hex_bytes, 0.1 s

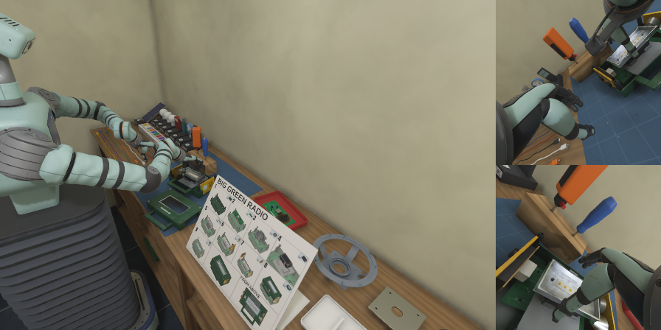R -250 666 1038, 10 99 6, 76 -11 64, 81, tips 12 -11 103, 18 90 104, 3 89 105. L -456 616 1061, 0 100 0, -60 0 -80, 38, tips 12 -14 105, 18 -65 106, 3 -64 105. Base. Camera 738, 2 51 86, 100 -4 0

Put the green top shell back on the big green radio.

7FB8017CD80D80D80C01E8008008008008008007FF80D7FF800800800800800800866800800800800800800800800800800800800
